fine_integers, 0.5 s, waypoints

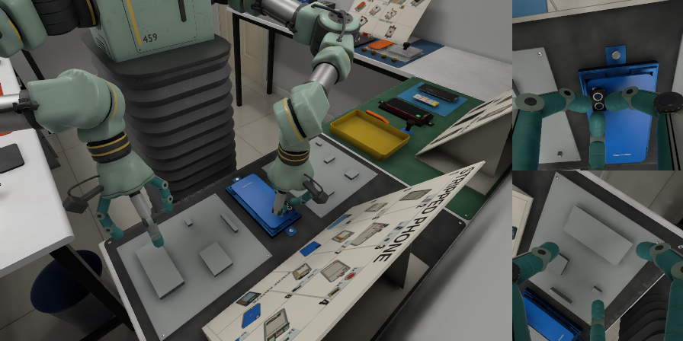R 441 -248 90, 32 -2 -95, -95 -1 -32, 98, tips 0 -57 147, 49 28 147, -49 29 147. L 535 31 28, 0 0 -100, 39 -92 0, 14, tips 0 17 133, 13 -9 133, -10 -6 131. Base. Camera 793 -271 517, -56 45 -70, 62 78 1
44098,-24802,8999,-20634,20472,-3636,9764,0,-5659,14655,4906,2826,14697,-4936,2900,14686,53488,3111,2828,-30751,-6296,-37,1402,0,1748,13280,1266,-875,13325,-1045,-621,13087,0,0,0

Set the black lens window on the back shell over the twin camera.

44105,-24808,8994,-20637,20470,-3638,9800,0,-5678,14654,4952,2884,14718,-4900,2889,14688,53452,3106,2077,-30751,-6289,-47,0,0,1488,13138,1057,-545,13136,-1032,-622,13093,4,6,1
